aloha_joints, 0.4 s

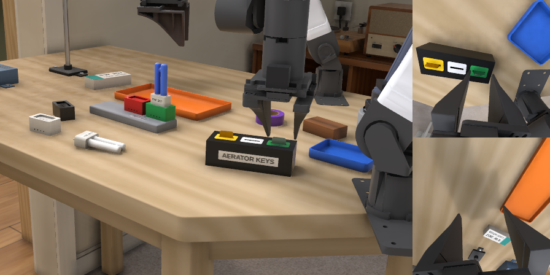R joints 1 25 76 80 91 1, 397 -297 114, -1 -1 -100, 1 100 -1, 75. L joints 27 -22 136 67 90 105, 198 180 62, -1 0 -100, -98 21 1, 37. Camera 268 961 315, 5 -94 -33, -100 -7 4
[0.475, -0.386, 2.370, 1.169, 1.564, 1.839, 0.49, 0.012, 0.436, 1.321, 1.394, 1.580, 0.021, 1.00]

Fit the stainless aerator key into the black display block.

[0.436, -0.517, 2.237, 1.401, 1.564, 1.810, 0.79, 0.012, 0.436, 1.321, 1.394, 1.580, 0.021, 1.00]
